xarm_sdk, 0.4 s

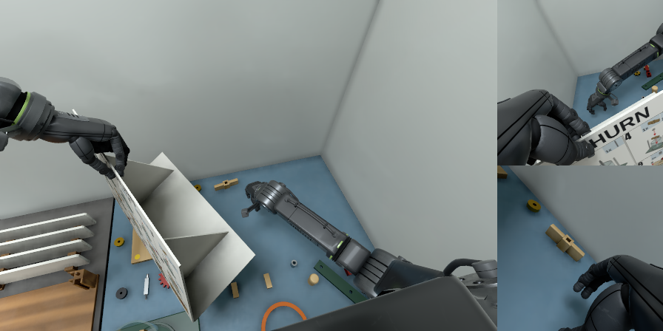R 507 -134 63, 0 -1 -100, 99 13 0, 44, tips 13 11 104, 20 67 105, 5 68 105, -8 34 55, -18 33 50. L 414 142 452, -27 -5 -96, -49 87 10, 0, tips 12 -33 105, 20 -44 105, 5 -44 104, -8 -36 47, -18 -35 42. Base. Camera 127 -18 770, 60 -15 -79, -25 -97 0
right.set_servo_cartesian([506.6, -133.9, 63.1, -179.8, 0.3, 97.2])
right.set_gripper_position(461)
right.move_thumb(12.8, 11.2, 104.4)
right.move_index(19.6, 67.2, 105.3)
right.move_middle(5.3, 67.7, 105.3)
right.move_ring(-8.4, 34.0, 55.5)
right.move_little(-18.3, 32.9, 50.3)
left.set_servo_cartesian([414.1, 142.1, 452.1, 174.3, -14.8, -149.1])
left.set_gripper_position(0)
left.move_thumb(12.2, -32.9, 105.2)
left.move_index(20.0, -43.8, 105.4)
left.move_middle(5.1, -44.2, 104.3)
left.move_ring(-8.2, -35.7, 47.3)
left.move_little(-18.4, -35.2, 42.5)
base.move(0.0, 0.0, 0.0)

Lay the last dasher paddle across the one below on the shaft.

right.set_servo_cartesian([506.2, -134.5, 37.8, -179.8, 0.3, 97.2])
right.set_gripper_position(464)
right.move_thumb(12.8, 11.0, 104.4)
right.move_index(19.6, 67.4, 105.3)
right.move_middle(5.3, 68.1, 104.9)
right.move_ring(-8.5, 34.2, 55.3)
right.move_little(-18.1, 32.9, 50.3)
left.set_servo_cartesian([413.1, 142.4, 427.7, 174.4, -14.7, -149.1])
left.move_thumb(13.7, -45.9, 100.8)
left.move_index(18.1, -36.5, 102.4)
left.move_middle(4.6, -38.0, 101.1)
left.move_ring(-8.3, -35.0, 48.1)
left.move_little(-18.1, -35.2, 42.4)
base.move(-0.1, 0.0, 0.0)
